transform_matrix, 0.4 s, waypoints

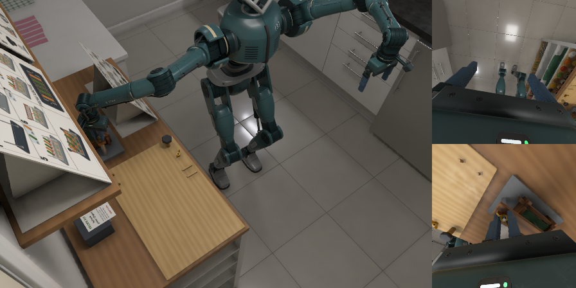R 66 -756 151, 0 0 -100, -59 -80 0, 15. L 540 209 391, 0 0 -100, 0 -100 0, 110. Base. Camera 1116 -825 1403, -50 30 -81, 51 86 1
right matrix: 0.804 -0.594 -0.004 0.066 -0.594 -0.804 0.001 -0.756 -0.004 0.001 -1.000 0.151; gripper: 0.015
left matrix: 1.000 0.000 0.000 0.540 0.000 -1.000 0.000 0.209 0.000 0.000 -1.000 0.391; gripper: 0.110
base: 0.000 0.000 0.000

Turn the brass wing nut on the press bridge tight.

right matrix: 0.144 -0.990 -0.002 0.066 -0.990 -0.144 0.004 -0.756 -0.004 0.001 -1.000 0.151; gripper: 0.010
